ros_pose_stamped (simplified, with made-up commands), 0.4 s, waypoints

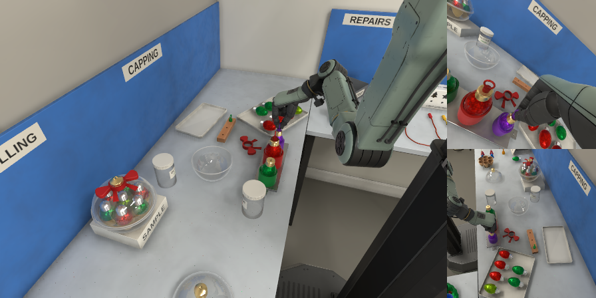R 280 -418 126, 6 -2 -100, 98 -16 6, 0, tips 20 52 149, 22 64 150, 8 54 78, -13 51 69. Base. Camera 275 452 713, 20 -74 -64, -97 -25 -1
pose: {position: {x: 0.2800, y: -0.4178, z: 0.1255}, orientation: {x: 0.763, y: 0.646, z: 0.014, w: 0.026}}
gripper: {position: 0.0000}
thumb: {thumb_x: 0.0196, thumb_y: 0.0519, thumb_z: 0.1489}
index: {index_x: 0.0222, index_y: 0.0636, index_z: 0.1502}
middle: {middle_x: 0.0080, middle_y: 0.0539, middle_z: 0.0777}
ring: {ring_x: -0.0133, ring_y: 0.0506, ring_z: 0.0694}
base: {forward: 0.0000, left: 0.0000, turn_left: 0.000}

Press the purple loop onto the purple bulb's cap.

pose: {position: {x: 0.2788, y: -0.4177, z: 0.1225}, orientation: {x: 0.763, y: 0.646, z: 0.014, w: 0.027}}
gripper: {position: 0.0001}
thumb: {thumb_x: 0.0203, thumb_y: 0.0569, thumb_z: 0.1473}
index: {index_x: 0.0228, index_y: 0.0588, index_z: 0.1487}
base: {forward: -0.0001, left: 0.0000, turn_left: 0.000}
